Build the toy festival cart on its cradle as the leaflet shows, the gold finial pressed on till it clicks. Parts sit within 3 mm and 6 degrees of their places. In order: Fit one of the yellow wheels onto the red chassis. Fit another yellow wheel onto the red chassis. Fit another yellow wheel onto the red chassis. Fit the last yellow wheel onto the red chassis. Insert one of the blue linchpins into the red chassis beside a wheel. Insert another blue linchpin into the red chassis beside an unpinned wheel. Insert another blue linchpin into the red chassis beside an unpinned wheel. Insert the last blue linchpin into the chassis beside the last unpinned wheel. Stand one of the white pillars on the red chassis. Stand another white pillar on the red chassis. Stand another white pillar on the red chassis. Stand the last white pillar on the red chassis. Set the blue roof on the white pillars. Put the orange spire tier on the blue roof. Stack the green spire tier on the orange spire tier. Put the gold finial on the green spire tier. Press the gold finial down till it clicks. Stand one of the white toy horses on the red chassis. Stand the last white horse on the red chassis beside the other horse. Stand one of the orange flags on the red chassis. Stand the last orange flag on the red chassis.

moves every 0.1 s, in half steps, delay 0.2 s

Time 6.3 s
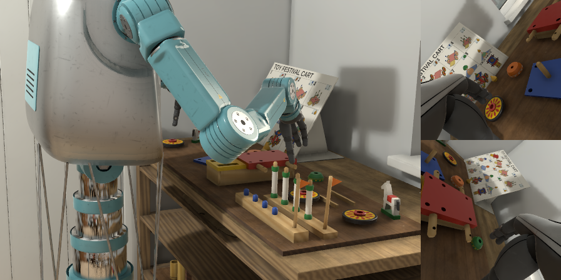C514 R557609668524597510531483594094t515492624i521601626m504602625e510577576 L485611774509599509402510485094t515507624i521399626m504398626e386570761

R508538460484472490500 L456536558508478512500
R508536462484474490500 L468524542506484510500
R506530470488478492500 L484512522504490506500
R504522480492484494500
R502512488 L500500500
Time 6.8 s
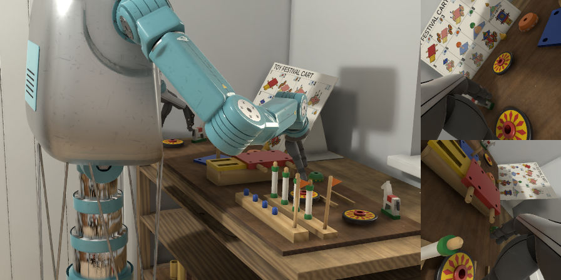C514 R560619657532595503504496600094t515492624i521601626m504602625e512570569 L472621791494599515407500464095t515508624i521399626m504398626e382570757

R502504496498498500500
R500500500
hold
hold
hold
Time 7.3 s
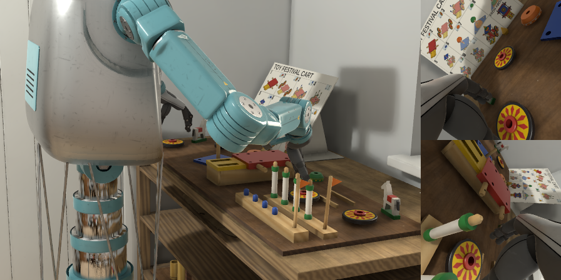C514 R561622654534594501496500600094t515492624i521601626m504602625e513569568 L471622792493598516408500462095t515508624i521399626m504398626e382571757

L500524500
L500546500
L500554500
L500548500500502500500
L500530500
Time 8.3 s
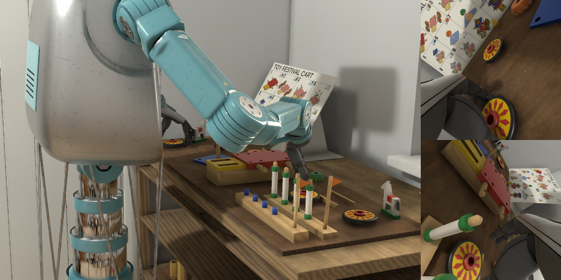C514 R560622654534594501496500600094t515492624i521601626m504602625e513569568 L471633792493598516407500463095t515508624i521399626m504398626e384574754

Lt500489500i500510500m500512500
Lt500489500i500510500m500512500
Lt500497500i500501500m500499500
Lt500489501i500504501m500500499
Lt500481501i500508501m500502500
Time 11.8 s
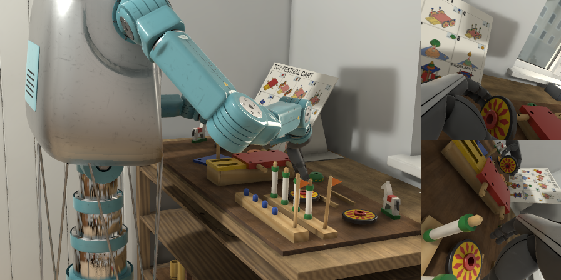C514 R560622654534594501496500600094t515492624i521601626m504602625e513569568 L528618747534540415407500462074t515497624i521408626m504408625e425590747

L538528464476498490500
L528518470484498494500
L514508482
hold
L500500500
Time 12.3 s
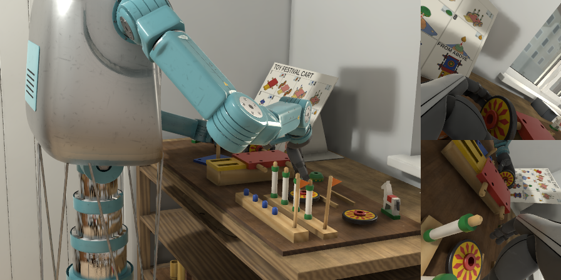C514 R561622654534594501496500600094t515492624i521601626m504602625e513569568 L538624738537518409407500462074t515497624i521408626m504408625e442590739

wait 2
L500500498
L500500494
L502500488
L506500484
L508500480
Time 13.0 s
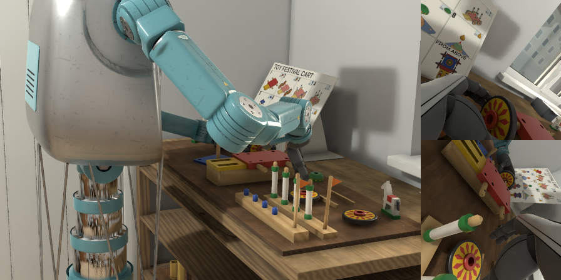C514 R560622654534594501496500600094t515492624i521601626m504602625e513569568 L539624737537517409407500462074t515497624i521408626m504408625e442590738

L510500476
L512500472
L512500470
L512500470
L510500472
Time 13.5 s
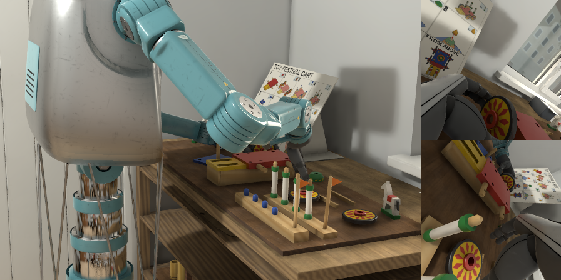C514 R560622654534594501496500600094t515492624i521601626m504602625e513569568 L541624731537517409407500462074t515497624i521408626m504408625e442591735

L506500484
hold
hold
R500524500 Lt501486500i500509500m500504500
R498546500 Lt500495500i500503500m500502500
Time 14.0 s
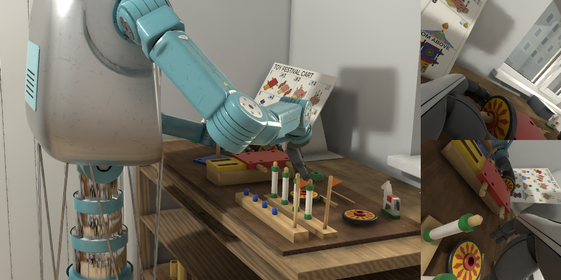C514 R561622654534594501496500600094t515492624i521601626m504602625e513569568 L543624726537518409407500462074t515497624i521408626m504408625e443592732

R498554500 Lt500501500i500499500m500499500
R500546500500500498500 Lt500501500i500499500m500499500
R500528500 Lt500502500i500498500m500498500
R500510498 Lt500502500i500498500m500498500
Lt500506500i500494500m500495500
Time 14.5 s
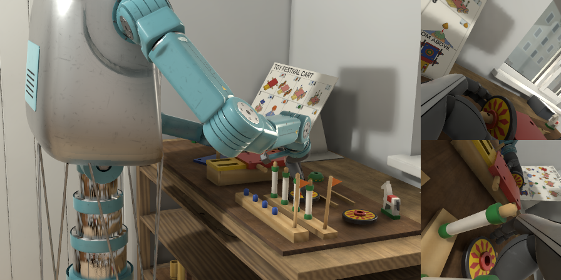C514 R560632654534594501496500600094t515492624i521601626m504602625e511572570 L543624726537517409407500462077t515499624i521407625m504407625e443592732

R500500500t500503500i500498500m500498500 Li500496500
Rt500508500i500492500m500492500
Rt500512500i500489500m500488500
Rt500511500i500489500m500488500
Rt500511500i500489500m500489500
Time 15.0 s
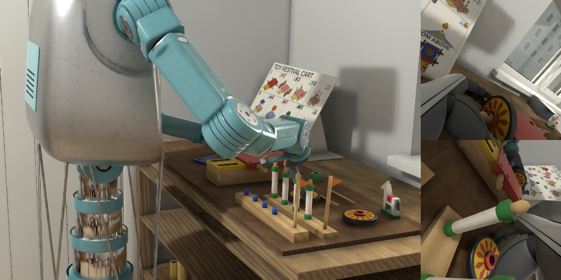C514 R560633654534594501496500600092t515494625i521601626m504601625e511573570 L543624726537517409407500462088t515505624i521401625m504402625e443592732

Rt500503500i500499500m500500499
Rt500511501i500495501m500499500
Rt500519500i500491501m500496499
Rt500520500i500489501m500494500
Ri500487501m500492500
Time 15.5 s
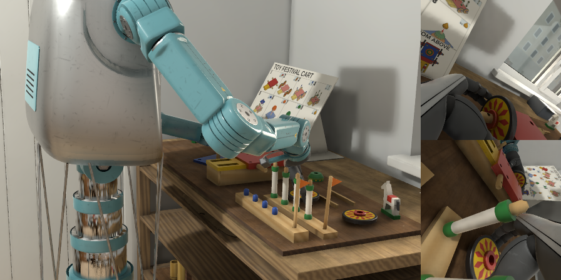C514 R560633654534594502496500600076t516501624i521592625m504591625e511572570 L543624726537517409407500462089t515505624i521401625m504402625e443592732

L498500502
L492500520
Rt501519499 L486500536
L486498538508504500500
L490498528518506500500
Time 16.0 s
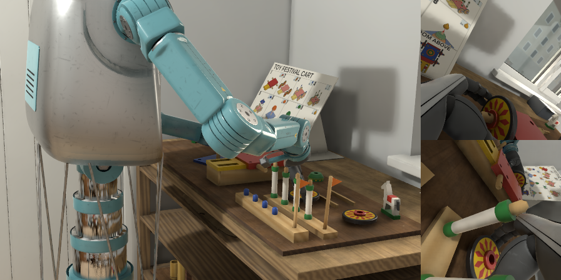C514 R560633654534594502496499600074t515504625i521593626m504592626e511572570 L542624727537517409407500462089t515505624i521401625m504402625e443592733

L494496518518504500500
L494498510512502500500
L498500506
L500500504502500500500
hold
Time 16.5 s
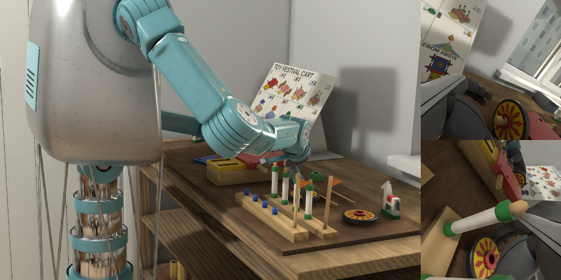C514 R560633654534594502496499600073t515504624i521592626m504592626e511572570 L540624734535527410406504465089t515505624i521401625m504402625e441591738

L500500500
R500500500
R502486502500502504500 L498500504504502500500
R502472504502508510500 L496498508510504500500
R504468508504514518500 L494496516518504500500
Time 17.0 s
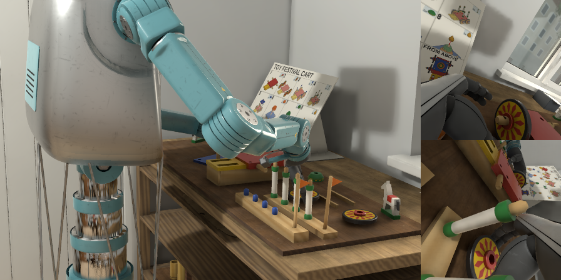C514 R560633654534594502496500600073t515504624i521592626m504592626e511572570 L539624735534528411406504465089t515505624i521401625m504402625e440591738

R504478510506520524500 L490496522524504502500
R506484512508524528500 L488494530530506502500
R506484514508524528500 L486494534536508500500
R506484512508524528500 L484494534538510500500
R506486512508524530500 L484494534536510502500t500502500i500498500m500497500
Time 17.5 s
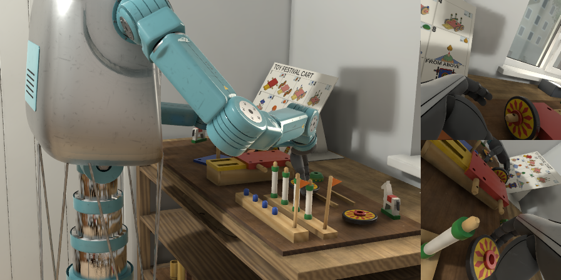C514 R561626657515599502513495599073t515504624i521592626m504592626e513572572 L537623741530547417405510471089t515505624i521401625m504402625e437590742

R506484512510524530500 L484494534536508502500t500503500i500497500
R504486510508524528500 L484496534538508500500
R504486510508524528500 L484496534538510500500
R504488512508524528500 L486494532538510502500
R506490512508524530500 L486494532536508502500
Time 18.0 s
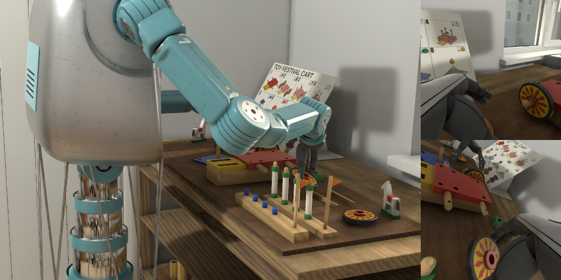C514 R561623660490599509536495593073t515504624i521592626m504592626e515572576 L532623750523573436403517484095t515508624i521398625m504399625e432587750

R506492512508524530500 L484496532536508500500
R506494514508524528500 L484498532538508500500
R504496514508524528500 L484496532538508500500
R504500516510524528500 L484496532536510502500
R504502516510524528500 L484498532536510502500
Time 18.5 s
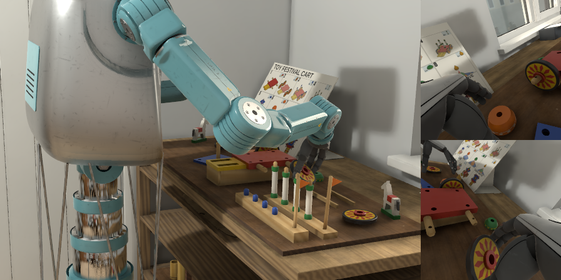C514 R561620663469593520554501584073t515504624i521592626m504592626e516573580 L528623759519590460402519496095t515508624i521398625m504399625e428584757

R504504516508524528500 L486498532538508502500
R504502516508524530500 L484498530538508500500
R504502516508524530500 L484498532538508500500
R502502516508524528500 L484498532536510500500
R502506516508526528500 L484500532536510502500
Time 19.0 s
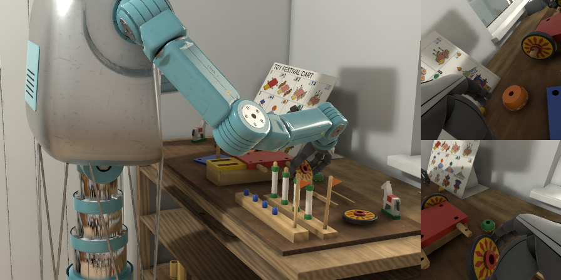C514 R562620669450578537571513569073t515504624i521592626m504592626e516575585 L523622770515599495402516512095t515508624i521398625m504399625e423581761

R502508516508526528500 L482500530538508502500
R502508516508524528500 L484500530538508500500
R502508514508524528500 L484500532536508500500
R502508514508524528500 L484502532536508502500
R502510514508524528500 L484502528536508502500
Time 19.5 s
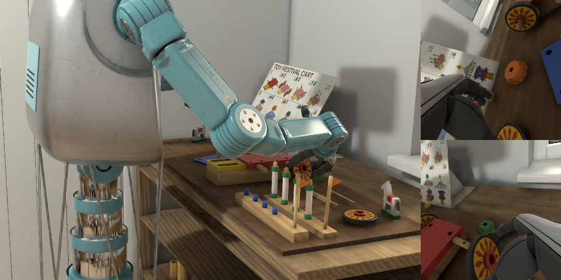C514 R562621674442560555580529553073t515504624i521592626m504592626e515578589 L519622779515595527403509524095t515508624i521398625m504399625e418579764

R502512516510524530500 L488500524528506500500
R500512514510524530500 L490500518520504500500
R500512514508524528500 L496500510512502500500
R500512514506522526500
R498508518506518520500
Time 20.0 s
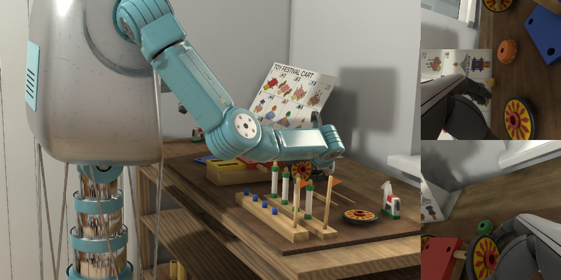C514 R562623678442539572579547538073t515504624i521592626m504592626e512580593 L516622787516585550405501530095t515508624i521398625m504399625e414578765

R496506518504512514500
R496502510502506508500
hold
R500500500
hold
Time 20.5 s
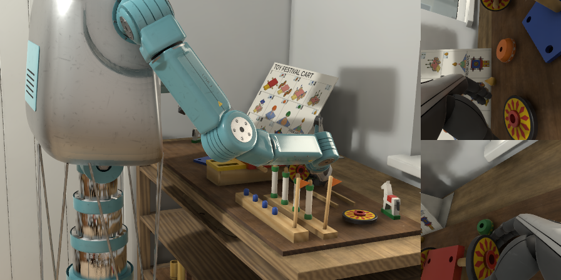C514 R562624682446528579576557531073t515504624i521592626m504592626e510582595 L516622787516585550405500530095t515508624i521398625m504399625e414578765

hold
R498498502502502500500
R496498502502504500500
R494500508i499488500m501492499
R494500514500502500500
R492500522
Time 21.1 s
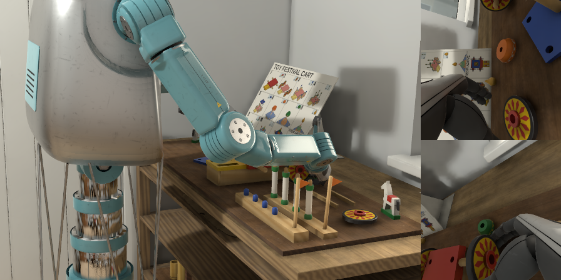C514 R561624682448528581576557530073t515504624i521592626m504592626e509583595 L516622787516585550405500530095t515508624i521398625m504399625e414578765

R490500524
R488500528
R488502530
R488500530
R490500526
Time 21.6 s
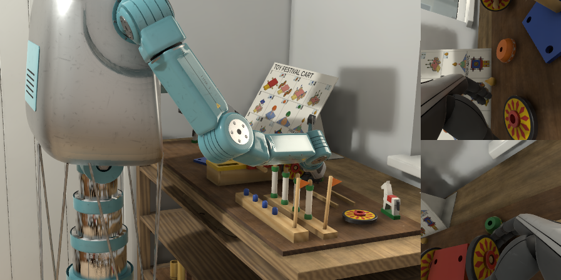C514 R559624689448528581576557530073t515503624i521592625m504591625e509584597 L516622787516585550405500530095t515508624i521398625m504399625e414578765

R494500516
hold
R500500500
hold
Rt500515500i500491501m501495500 L500504500
Rt500505500i500497500m500498500 L498522500
Rt500499500i500501500m500501500 L498544500
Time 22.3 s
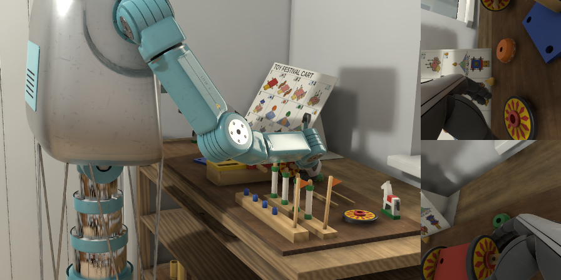C514 R557624693448528581577557530073t515503624i521592625m504591625e508584600 L516622787516585550405500530095t515508624i521398625m504399625e414578765

Rt500499500i500501500m500501500 L500552500
Rt500498500i500502500m500502500 L500548500
Rt500498500i500502500m500502500 L500528498
Rt500494500i500505500m500505500
Rt500494500m500505500 L500500500
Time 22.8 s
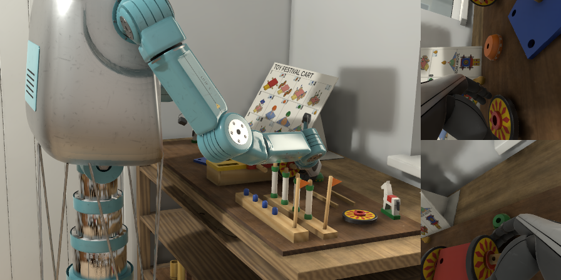C514 R557624693448528581577557530078t515501624i521594625m504593625e508584600 L515632787516585550405500530095t515508624i521398625m504399625e415580762

Rt500496500 Lt500497500i500504500m500503500
Lt500492500i500509500m500509500
Lt500488500i500513500m500513500
Lt500489500i500513500m500513500
Lt500489500i500511500m500505500
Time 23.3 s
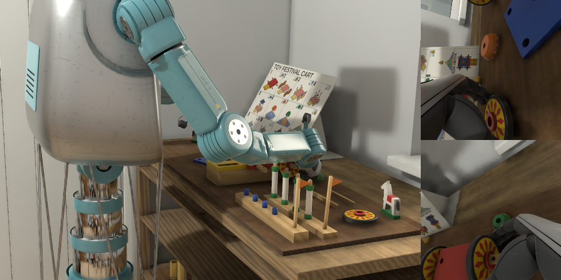C514 R557624693448528581577557530089t515495624i521599625m504598625e508584600 L515633786516585550405500530091t515506624i521400625m504400625e415581762

Lt500496500i500502500m501500500
Lt500488501i500506501m501502500
Lt501481501i500511501m500505500
Lt501480501i500512501m500506500
Lt501480499i500514500m500508499
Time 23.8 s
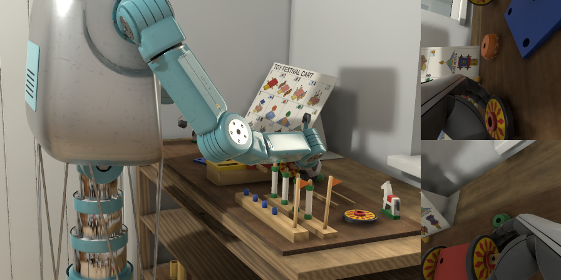C514 R557624693448528581577557530089t515495624i521599625m504598625e508584600 L515633787517585550405501530075t515499624i520409625m504409625e415581762

Lt501480499
hold
R502500496
R508500480
R514500464498500500500
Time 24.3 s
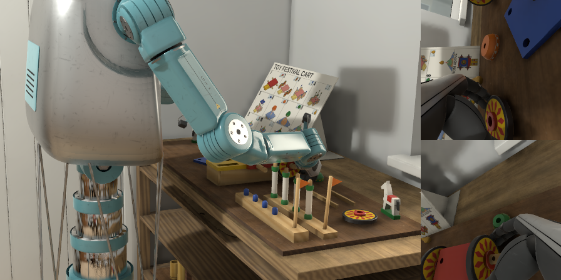C514 R557624693448528581577557530089t515495624i521599625m504598625e508584600 L515633787517585550405501531073t515498624i521409625m504410625e415581762

R516494460492500498500
R516490464484498494500e516482468
R510490476484498494500e518482474
R506494484488498496500
R502498492
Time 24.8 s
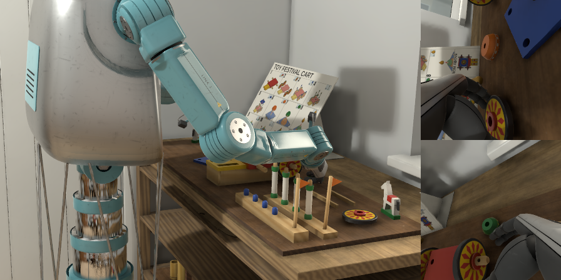C514 R560623685448533579578557527089t515495624i521599625m504599625e510582595 L515633787517585550405501530073t515498624i521409625m504410625e415581762

R502498498498500498500
hold
hold
R504498494494500498500 L502480496496500500500
R506496486490498496500 L506458490490498498500
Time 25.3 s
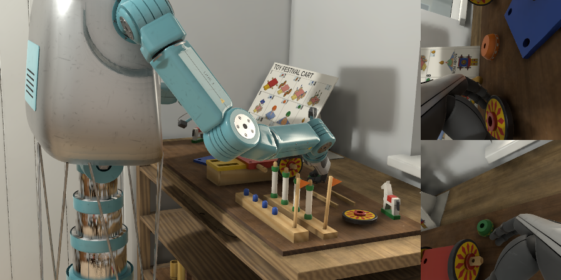C514 R561622683449539576579557524089t515495624i521599625m504599625e511581592 L515633787517585550405501530073t515498624i521409625m504410625e415580762

R510490476484498494500 L514442480478494496500e506494508
R512488468478498492500 L520440468468492494500m501503500
R518484458470496490500 L524438462464490490500
R520482452466496488500t500498500i500502500m500503500 L522440462462490490500
R520482450464496486500t500497500 L520444460462490490500
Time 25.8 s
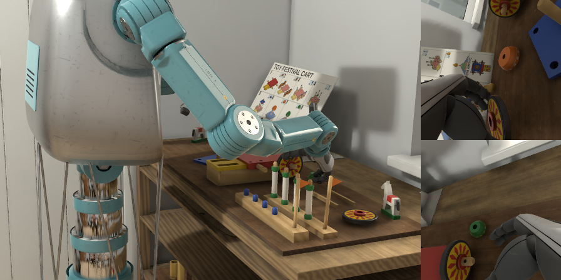C514 R563621679450548572581556520089t515495624i521599625m504599625e514578589 L517624783517590541404506527071t515497624i522409625m503413624e416579763

R520486450464496486500i500502500 L518448456462490492500
R520490450464496488500 L516458450464490492500
R522492450462496488500 L512468446464490490500
R520494450462496488500 L507482440462490490500
R520496450464496488500 L505492436462490490500
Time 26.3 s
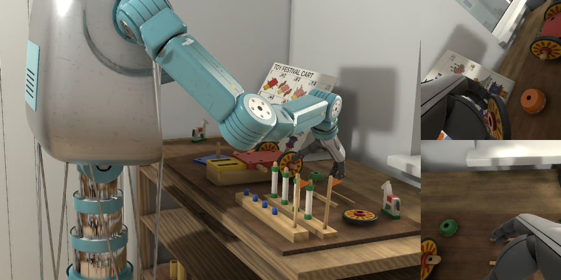C514 R569618664456575549587549504095t515491624i521602625m504601625e520571584 L523608769524597508403523512071t515497624i522408625m504413625e419580762

R520496450464496486500 L499504434462490490500
R520496452464494486500 L495512434462490490500
R520498452464496488500 L491522438464490490500
R520500450464496488500 L486530442464490492500
R520502450462496486500 L480540446462492492500e464522444
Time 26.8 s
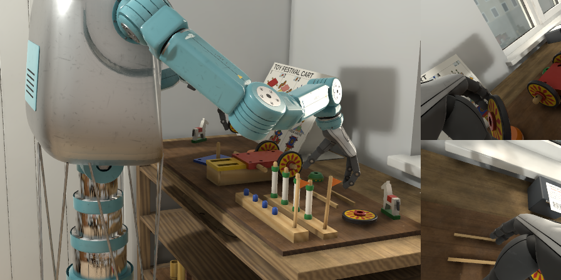C514 R575618650465592519593537493095t515492624i521602625m504601625e524566583 L524607751534591477406533493071t515497624i522408625m504413625e416587752

R520504450462496486500 L476548450462492490500
R520504452464496486500 L474554452464490490500
R518506452464496488500 L476552454466490492500
R518508452464496488500 L482540460472492494500
R520510452464496486500 L490528468482496496500
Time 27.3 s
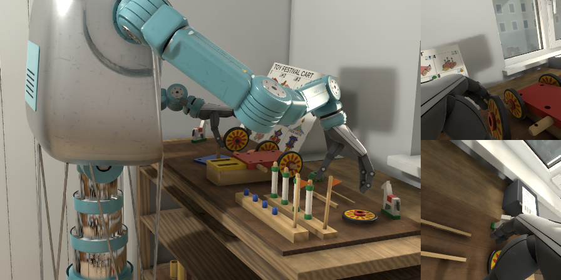C514 R581619635477596487597521486095t515492624i521602625m504601625e527563584 L520617736544576452410535473071t515497624i522408625m504413625e407592738

R520512452464496486500 L496514480492498498500
R518512454466496488500e506494508 L498506492
R514510464472496490500
R510506472480498492500 Lt502481500i498515500
R504504486490498496500
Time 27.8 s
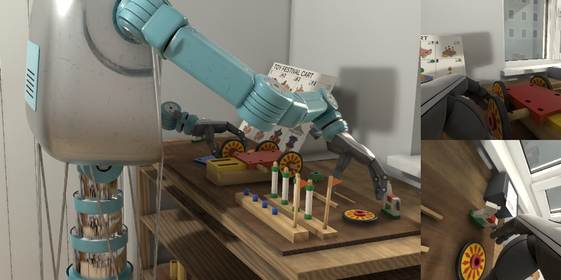C514 R586621621489589456599505486095t515492624i521602625m504601625e528562586 L517623729549567444413534465071t515497624i522408625m504413625e403593733

R502502496496500498500
R500500500
hold
L500500500498500500500
L500500500496496498500
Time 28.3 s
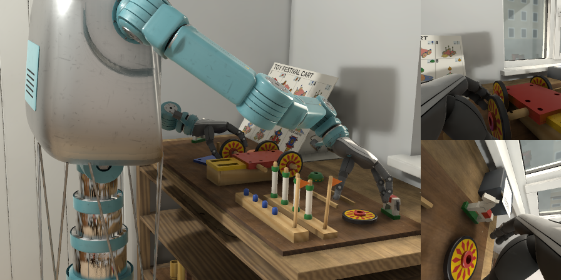C514 R588622617493585447599499486095t515492624i521602625m504601625e528562586 L517623729549567444413534465071t515497624i521408625m504413625e403592733

L500500500496492498500
L502500494
L504500486
L508500478
L510500474
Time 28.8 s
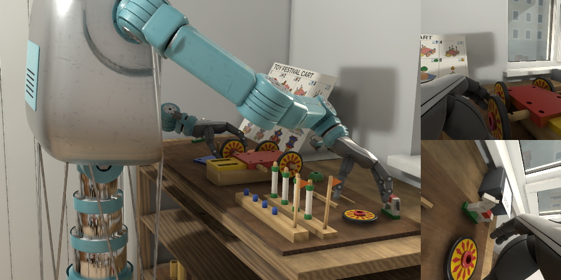C514 R588621617493585447599499486095t515492624i521602625m504601625e528562586 L518623728552565444415534461071t515497624i521408625m504413625e403593731

L512500472
L512500470
L512500470
L510500474e506504490
L506500484
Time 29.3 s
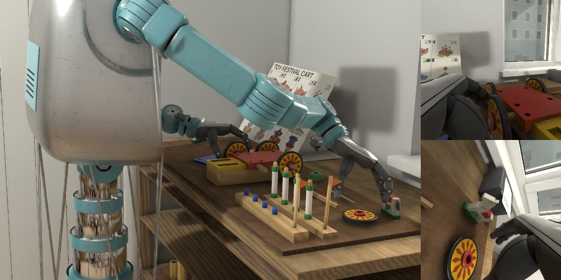C514 R588621617493585447599499486095t515492624i521602625m504601625e528562586 L520623721551565444414534461071t515497624i521408625m504413625e405594726

hold
L500498500
hold
R500502500 Lt502485500i498511500m501502500
R500514500 Lt501495500i499504500m500501500
R500528500 Lt500501500i500499500m500499500
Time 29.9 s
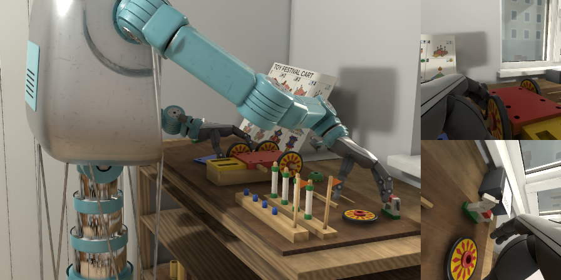C514 R588621617493585447599499486095t515492624i521602625m504601625e528562586 L522623718551565444414534461071t515497624i521408625m504413625e406595724

R500538498 Li500499500m500498500
R500540500 Lt500502500i500498500m500497500
R500536500 Lt500502500i500498500m500497500
R500530500 Lt500505500i500495500m500493500
R500518498 Lt500506500i500495500m500491500
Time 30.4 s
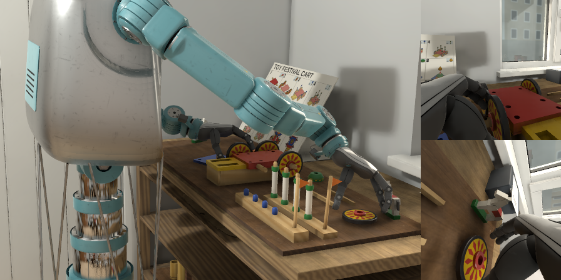C514 R588629617493585447599500486095t515492624i521602625m504601625e527565589 L522623718551565444414534461075t516499624i521406625m504411625e406595724

R500506500 Lt500504500
hold
Rt500503500i500497500m500497500
R500500500t500509500i500491500m500492500 Li500501500m501499501
Rt500512500i500488500m500488500 Lm501498501
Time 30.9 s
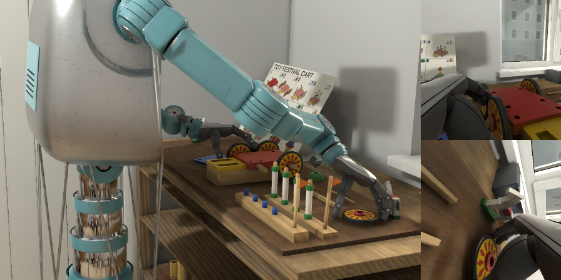C514 R588633617493585447599500486095t515492624i521602625m504601625e526566590 L522623718551565444414534461089t516505624i521401625m503402625e406595724

Rt500511500i500489500m500488500
Rt500508500i500494500m500493500 Lm500499500
R500502500500500502500t500507501i500497501m500501500 Lm500501500
Rt500514501i500493501m500499500
Rt501520501i500489501m500496500
